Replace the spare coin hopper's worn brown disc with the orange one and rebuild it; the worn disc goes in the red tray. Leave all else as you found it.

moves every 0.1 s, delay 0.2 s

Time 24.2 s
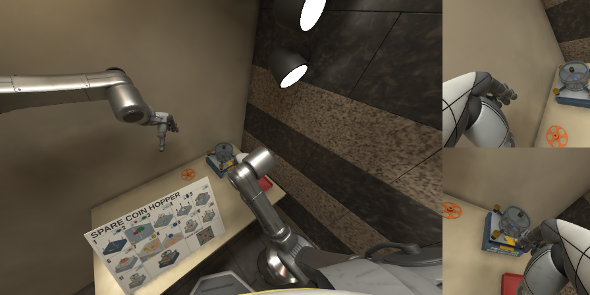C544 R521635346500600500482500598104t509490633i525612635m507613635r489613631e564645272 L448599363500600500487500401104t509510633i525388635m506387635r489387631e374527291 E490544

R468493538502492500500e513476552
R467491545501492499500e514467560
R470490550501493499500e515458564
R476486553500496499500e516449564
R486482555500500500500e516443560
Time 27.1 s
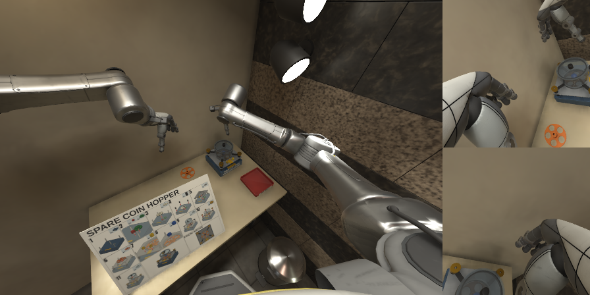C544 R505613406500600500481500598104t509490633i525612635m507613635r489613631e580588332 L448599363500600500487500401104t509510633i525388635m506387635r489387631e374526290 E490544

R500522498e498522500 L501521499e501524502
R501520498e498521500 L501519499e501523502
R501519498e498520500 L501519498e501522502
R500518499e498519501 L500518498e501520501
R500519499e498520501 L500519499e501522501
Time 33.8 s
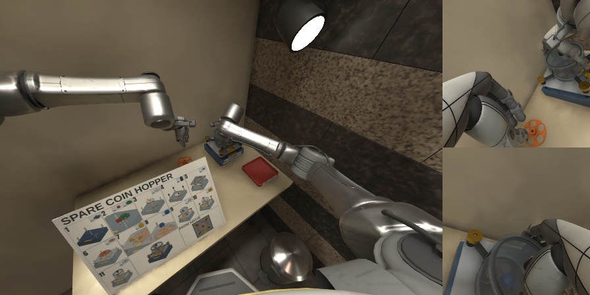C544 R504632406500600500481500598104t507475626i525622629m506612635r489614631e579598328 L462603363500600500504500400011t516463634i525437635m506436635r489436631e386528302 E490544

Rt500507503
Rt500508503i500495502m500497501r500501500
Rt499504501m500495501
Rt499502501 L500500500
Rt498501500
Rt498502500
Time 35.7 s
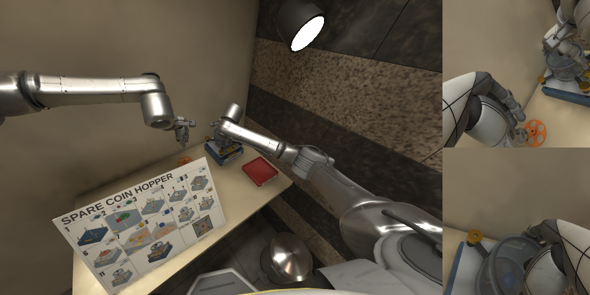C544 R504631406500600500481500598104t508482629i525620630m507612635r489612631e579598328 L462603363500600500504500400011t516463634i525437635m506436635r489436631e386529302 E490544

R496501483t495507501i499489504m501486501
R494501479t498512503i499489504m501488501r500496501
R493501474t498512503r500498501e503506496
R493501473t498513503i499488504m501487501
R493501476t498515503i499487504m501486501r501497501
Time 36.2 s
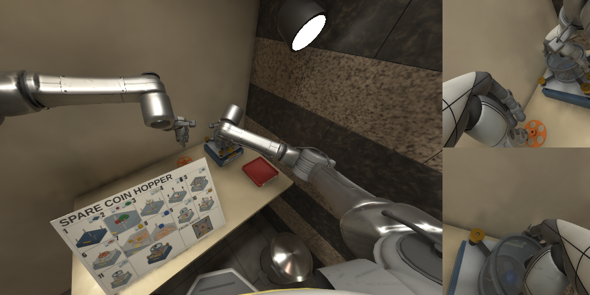C544 R503631401500600500482500598104t508486630i525621629m506616635r488614631e580600325 L462603362500600500504500400011t516463634i525437635m506436635r489436631e386528301 E490544

R493501477t498515503i499486505r501495501
R493501478t498516503i499486505m501485501r501494501
R493501479t498516503i499485505m501484501 L499499498
R494501481t498517503i499484505m501483501r501495501
R494501483t498518503i499483505
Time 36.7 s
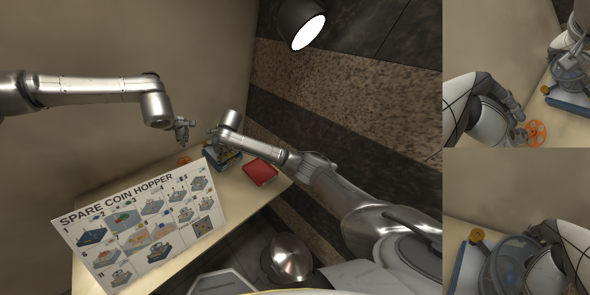C544 R501631392500600500481500598104t509488631i526622629m506617635r488614631e581602324 L462603363500600500504500400011t516463634i525437635m506436635r489436631e386528301 E490544

R495501487t498519503i498483505m501482501
R496501490t497520503i498482505
R497501494t497521503m501481501r501494501
R499501497t497522503i498482505
Rt497523503
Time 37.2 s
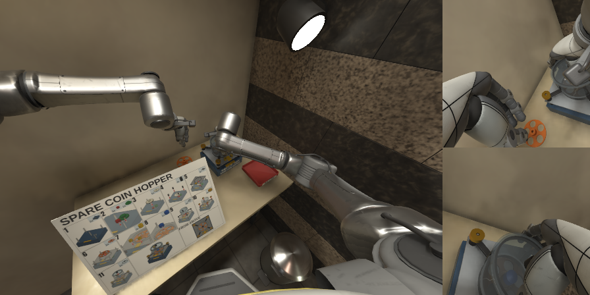C544 R499631387500600500481500598104t509490631i526620629m506616635r488614630e581604323 L462603363500600500504500400011t516463634i525437635m506436635r489436631e386528301 E490544

Rt497524503i498480506m501481501r501491502
Rt497525503r501492502
Rt497526503i498479506
R500499499500500500500t497527503i498477506m501480501
Rt497527502r501491502
Rt497527502
Rt497527502i497478506r501492502
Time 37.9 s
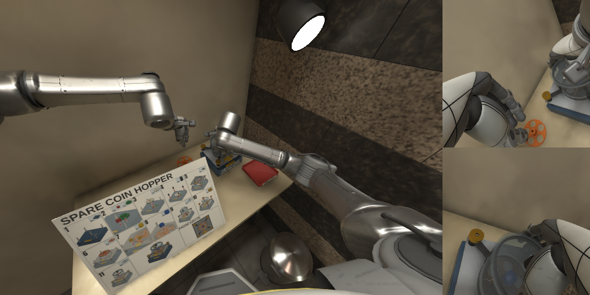C544 R500631388500600498481502598104t509490632i526620629m506615635r488613630e581604324 L462603363500600500504500400011t516463634i525437635m506436635r489436631e386528302 E490544

R500499499500500500500t497526502
Rt497526502m500480501
Rt497526502
Rt497526502
Rt497521502i498482505m500484501r501493502
R499500498501501500500t499508502i499493503m500494501r500497501
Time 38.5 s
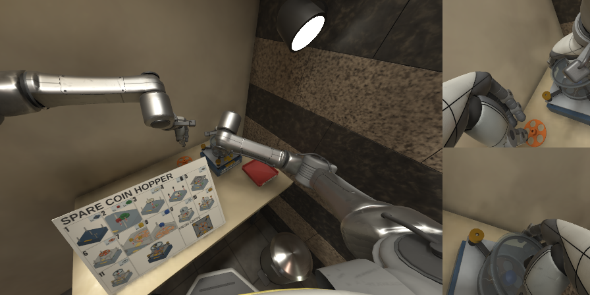C544 R500631388500600499481501598104t509490632i526620629m506616635r488613630e581603324 L462603363500600500504500400011t516463634i525437635m506436635r489436631e386528302 E490544

R498501497502501500500t500499500i500500501m500501500r500501500
R497501497i499500500
R498501498t500501500i500499500m500500499
Rt500502501i500498500m500500499r501500501
Rt500501501i500501498m500502498r501502500
Rt500498500i500507495m501506496r501506496
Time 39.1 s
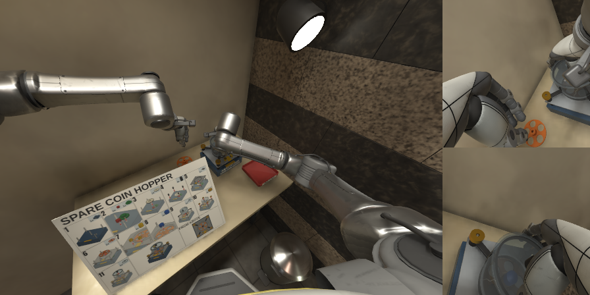C544 R499631387500600500482500598104t508485631i526624627m506618634r488616630e581604324 L462603363500600500504500400011t516463634i525437635m506436635r489436631e386528302 E490544

Rt499493496i499513489m501508493r501509493
Rt499490494i499515488m501509493r501507494
Rt498486492i499512489m500508493r500510492
Rt499492496i500507495m500505496r500506495
Rt499495497i500502499m500502498r500504497
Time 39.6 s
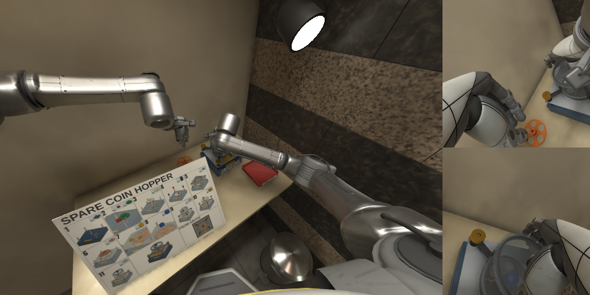C544 R499632387500600500481500598104t507477627i525637616m507627626r489626623e581604324 L462603363500600500504500400011t516463634i525437635m506436635r489436631e386528302 E490544

Rt500498499i500499502
Ri500497502
Rt500498499i500497503
Ri500497503
R500496499i500497503
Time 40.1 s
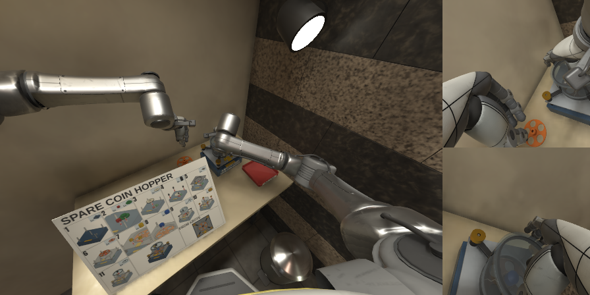C544 R499632387500600500481500598104t506471624i525640614m507630623r489631619e581604323 L462603363500600500504500400011t516463634i525437635m506436635r489436631e386528302 E490544

R500491499t500499500i500497503
R500483499i500497502
R500477499t500500499i500497502
R500472499t500497498i500497503
R500470498
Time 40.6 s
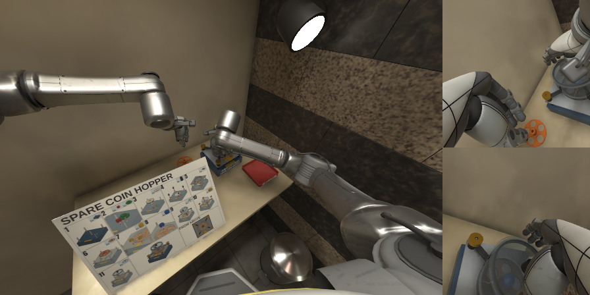C544 R499627387500600500482500598104t507475627i525635619m507630623r489631619e581603324 L462603363500600500504500400011t516463634i525437635m506436635r489436631e386528302 E490544

R500473498i500497502
R500479499i500497502
R500489499i500497502
hold
hold
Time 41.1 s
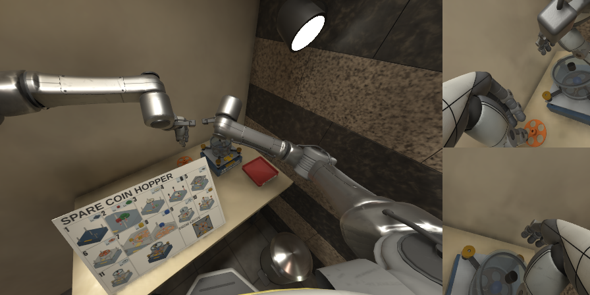C544 R499615387500600500481500598104t507472625i525631622m507630623r489631619e580597328 L462603363500600500504500400011t516463634i525437635m506436635r489436631e386528302 E490544

hold
Rt500502501i500498502m500497503r500497502
R500498499t501506502i500495505m500494505r500494505 L500499499
Rt501509503i500491507m500491507r500491507
Rt501510504i500489507m500489507r500489507
Rt501510505i500488507m500489507r500489507
Rt501508505i500489506m500488505r500489505 L500499499
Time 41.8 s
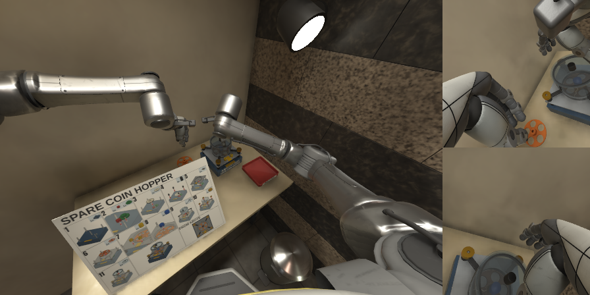C544 R499614387500600500481500598104t507478627i525625628m507625628r489626624e579597328 L462603363500600500504500400011t516463634i525437635m506436635r489436631e386528302 E490544

Rt500504502i500489504m500489503r500489503
Rt500498499i500488502m500489501r500489501
Rt500501500i500490500m500489500r500489500
Ri500490500m500489500r500490500
Rt500498499i500491500m500489500r500489500
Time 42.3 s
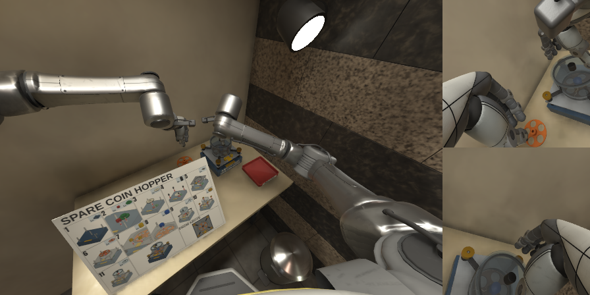C544 R499614387500600500481500598104t508486632i525607636m507607636r489608631e579597328 L462603363500600500504500400011t516463634i525437635m506436635r489436631e386528302 E490544

Rt500497498i500490500m500489500r500489500
Ri500490500m500489500r500489500
Rt500500499i500490500m500489500r500489500
Rt500504503i500490500m500489500r500489500
Rt501508504i500490500m500495500r500495500
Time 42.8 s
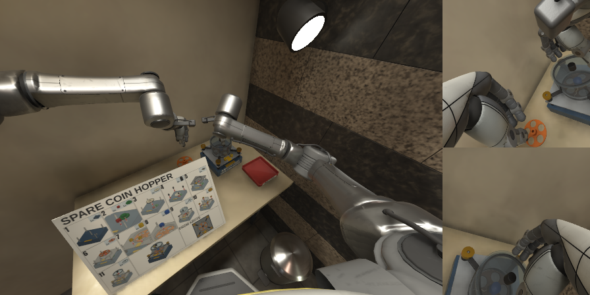C544 R499614387500600500481500598090t508485630i525591636m506590635r489591631e579597328 L462603363500600500504500400011t516463634i525437635m506436635r489436631e386528302 E490544

Rt501510503i500495500m500495500r500495500
Rt502512502i500496500m500497500r500496500
Rt501509501
Rt501509500
Rt502509500
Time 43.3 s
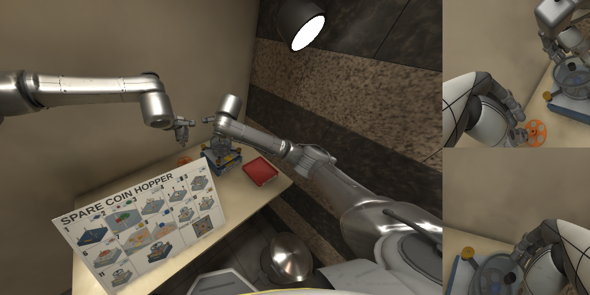C544 R499614387500600500481500598066t510497634i525579636m506579635r489579631e579597328 L462603363500600500504500400011t516463634i525437635m506436635r489436631e386528302 E490544

Rt501509500
Rt501509500
Rt502510500
Rt502511500
Rt502511500
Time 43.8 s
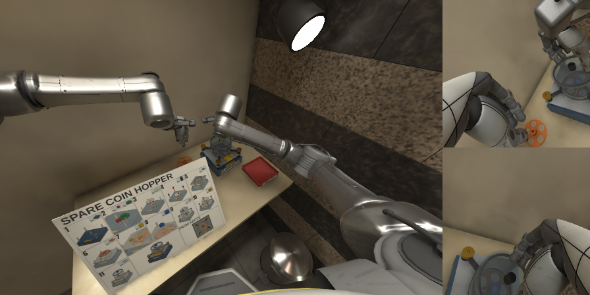C544 R499614387500600500481500598052t512510634i525578636m506578635r489578631e579597328 L462603363500600500504500400011t516463634i525437635m506436635r489436631e386528302 E490544

Rt501506500
Rt500502500
Rt500506499i500496499m500498499
Rt500503500i500500499m500499500
hold
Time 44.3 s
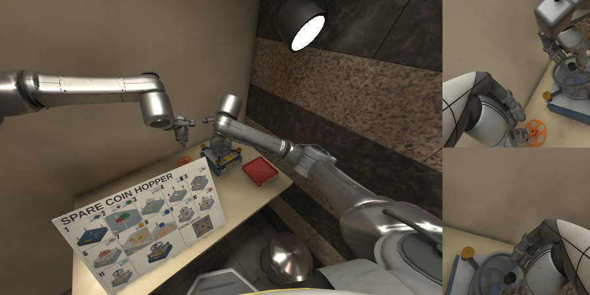C544 R499614387500600500481500598041t514521634i525578636m506578635r489578631e579597328 L462603363500600500504500400011t516463634i525437635m506436635r489436631e386528302 E490544

Ri500502500m500501500
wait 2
R501499501500498500500 L504501501500502500500
R502499506500493500500 L511504506500507500500
R503499512500486500500 L520507513500513500500
R505500518500479500500 L529510519500519500500
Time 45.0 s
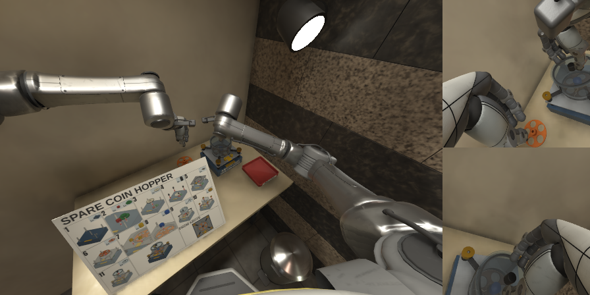C544 R499614388500600500480500598038t514524634i525578635m506578635r489578631e580597329 L463603364500600500503500400011t516463634i525437635m506436635r489436631e387529302 E490544

R506500522500475500500e515483504 L535513523500522500500
R506500523501474501500 L538514525501524500500
R505500522501472501500 L538514525501524499500
R505502522500470501500 L536513524501524499500
R504504521500471501500 L531511521501520499500
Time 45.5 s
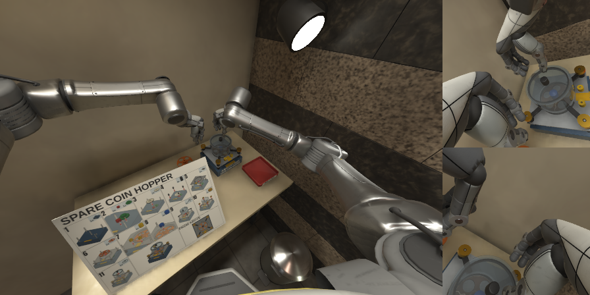C544 R501614397500600500446500584038t514524634i525578635m506578635r489578631e586590330 L477609374499600499469499405011t516463634i525437635m506436635r489436631e395536309 E490544

R504509521501475501500 L523508516501515499500
R504514519501477501500 L515505509501510499500
R503521516500477500500 L507501503501505499500
R502523512500480500500
R501523507501486500500
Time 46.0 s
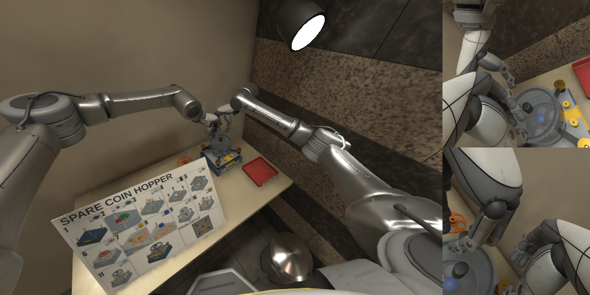C544 R503619409500600500413500549038t514524634i525578635m506578635r489578631e584583333 L492615384499600499441499419011t516463634i525437635m506436635r489436631e407547316 E490544

R500516504501492500500
R501508500 L499499498
R500501499
R500499498
hold
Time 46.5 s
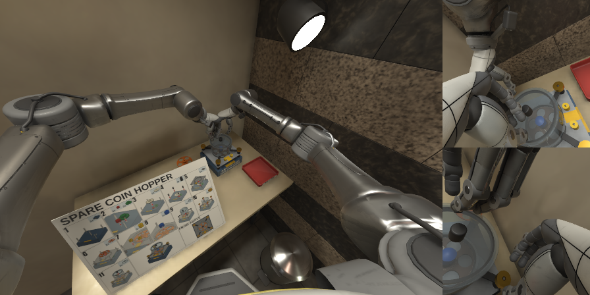C544 R504629413500600500404500528038t514524634i525578635m506578635r489578631e577582335 L492615384500600500440500420011t516463634i525437635m506436635r489436631e407547316 E490544

hold
hold
L500499498
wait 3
L500507497
L501515496
L501516496
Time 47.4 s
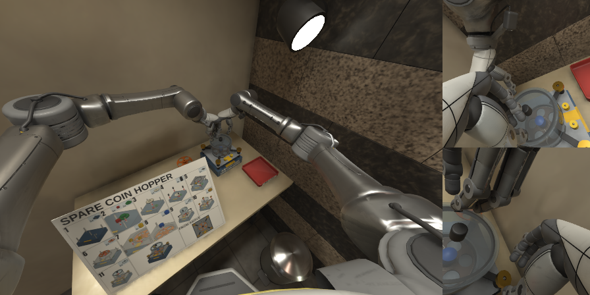C544 R504629413500600500404500528038t514524634i525578635m506578635r489578631e577583335 L492615384500600500440500420011t516463634i525437635m506436635r489436631e407547316 E490544

L500511498
L499509498
L499510498t500499500
L500511499
hold
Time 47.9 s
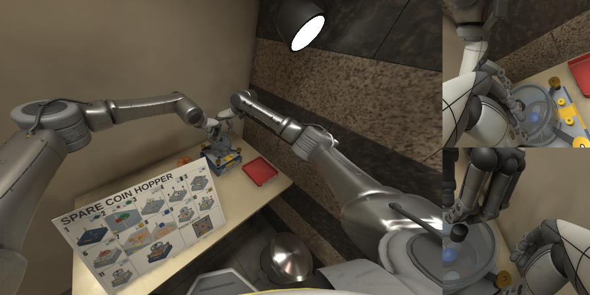C544 R504629413500600500404500528038t514524634i525578635m506578635r489578631e577583336 L493621384500600500440500420010t516462634i525436635m506436635r489436631e407551317 E490544

hold
hold
R501507500 L500512499i500500501
R501514500 Lt500500501
R501515500 L499513499
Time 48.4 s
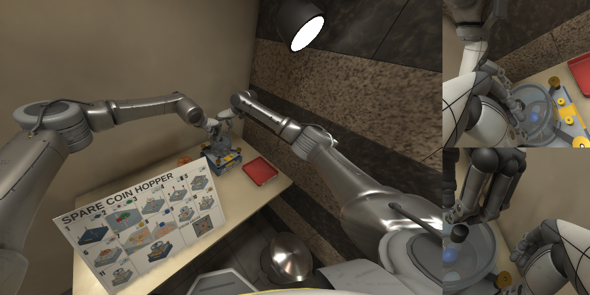C544 R504629414500600500404500528038t514524634i525578635m506578635r489578631e576583336 L493621385500600500440500420010t516462634i525437635m506436635r489436631e408551317 E490544

R500511500 L499515499i501499500
R500507500
R502504502 Li501498500
R513502510
R522500513 L500515499t500501500
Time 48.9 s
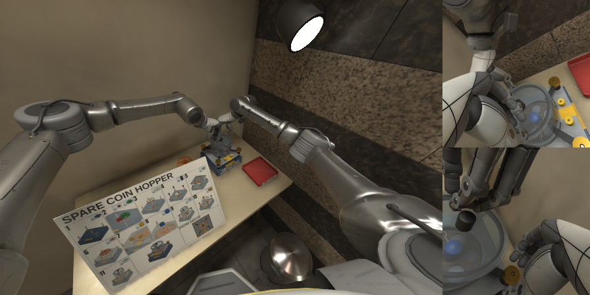C544 R504635414500600500404500528038t514524634i525578635m506578635r489578631e575586336 L493620385500600500440500420009t516462635i525437635m506436635r489436631e408551318 E490544

R513500491
R495500468
R475501474500499500500i501491500
R465501497i500492500 Li500498501
R477500525i500498500m501496500
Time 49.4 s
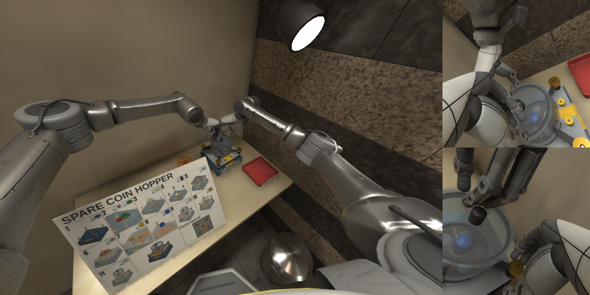C544 R507635410500600501404499529041t514524634i525580635m506583636r489578631e581587333 L493620385500600499440499420010t516463634i525437635m506437635r489436631e408551317 E490544

R501501537i500501500m500499500 Li499498501
R526499526
R537500502t501509499
R525500475t500502500e545512488
R498499460
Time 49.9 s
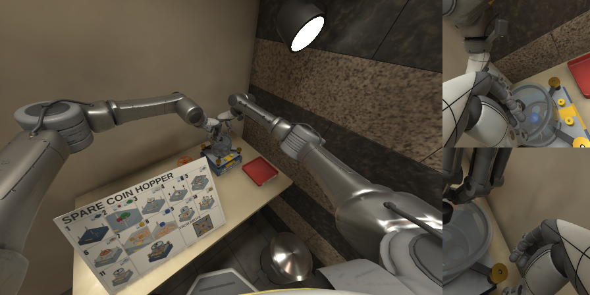C544 R506636419500600500404500528038t514523634i525577636m506577635r489578631e568583338 L493620385501600500440500420010t516463634i524437635m506436635r489436631e409551317 E490544

R473501472t500499500i501492499 Lt500499501i501497501
R464502498i500492499
R477500526i500499500 Li501497501
R501501537
R526499526i500501500
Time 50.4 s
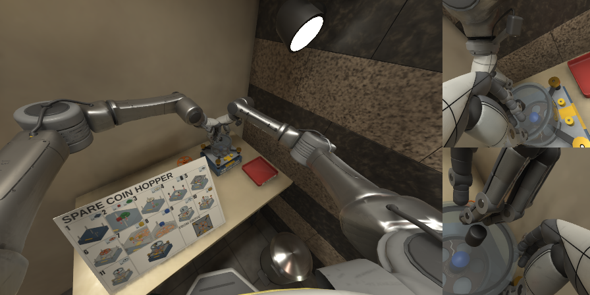C544 R499636411500600500404500528039t514522634i525576635m506578635r489578631e576587335 L493620385500600500440500420010t516462635i525436636m506436635r489436631e408551318 E490544

R537501502t502509499
R525500476t500502500
R498499460 Lt500501500
R473501473i501492499 Li501498500
R464502498i500492499
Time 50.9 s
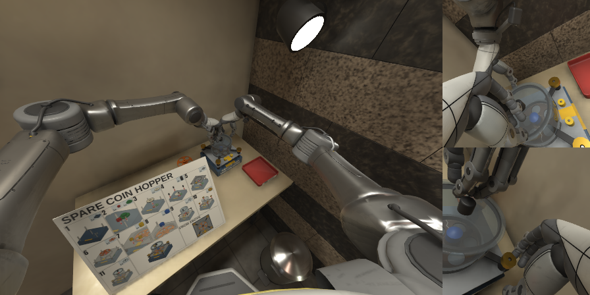C544 R509635413499600501404499528042t514525634i524587636m506579635r489578631e577585335 L493620385500600499440499420010t516463635i525436636m506436635r489436631e408551317 E490544

R477500526i500499500
R501501537
R526499527
R536500502t502509499e524498497
R525501475t500502499e545511488
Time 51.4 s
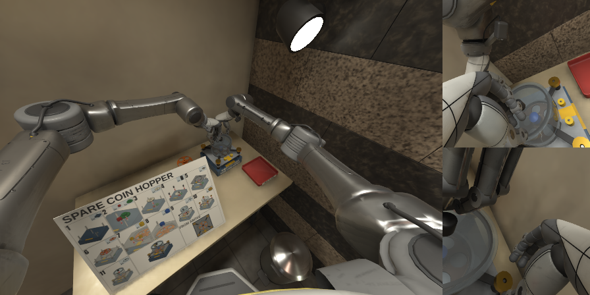C544 R503635419499600500404500528039t514522635i525577635m506578635r489578631e568583338 L493620385500600500440500420010t516462634i525436635m506436635r489436631e408551317 E490544

R499500460
R474501472t500499500i501492499 Li500499500
R463502498i500492499
R476501526i500499500m501496500 Li499500500
R501501538m500499500 Li499500501
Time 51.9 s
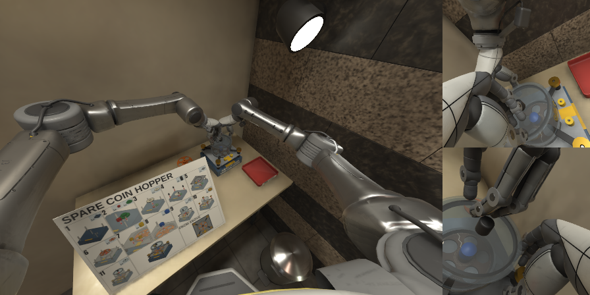C544 R502636409499600501404499528038t514524634i525578635m506579635r489578631e581588334 L492621385500600500440500420011t516462634i525436635m506436635r489436631e407551318 E490544

R527499527 Li499501501
R537500502t502509499
R524500475t500502500
R498499460
R473501472i501492499
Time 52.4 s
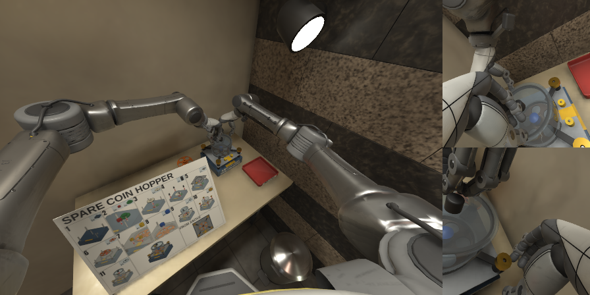C544 R509636417500600500404499528038t514525634i525580636m506577635r489578631e573583337 L493621385500600500440500420010t516463634i524437636m506436635r489436631e408551317 E490544

R464502498i500492499 Li501498500
R477500526i500499500 Lt500499500
R501501537
R526499527
R537500506t502509499
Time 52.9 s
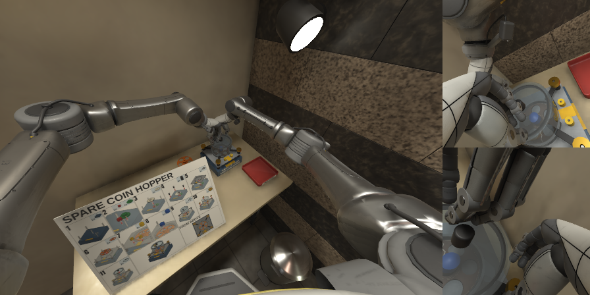C544 R500636416500600500404500528046t513515635i525577635m506577635r489578631e572586337 L493621385500600500440500420010t516462634i525436635m506436635r489436631e408552318 E490544

R531500497t500502500e524501496
Re509498499 Lt500500501
R501501500t500499500
R499501500
hold
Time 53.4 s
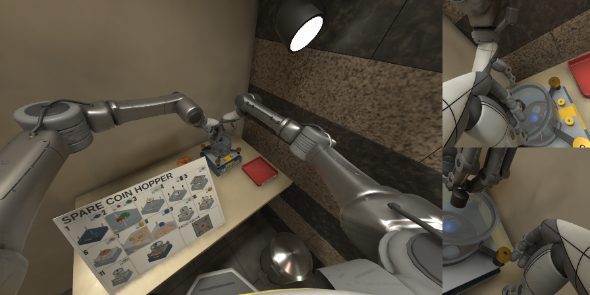C544 R510635419499600500404499528037t514525634i525578636m506577635r489578631e575583337 L492620385500600500440500420010t516463634i525437635m506436635r489436631e407551317 E490544

hold
R501501500
R501502500i500499499
R501502500
hold
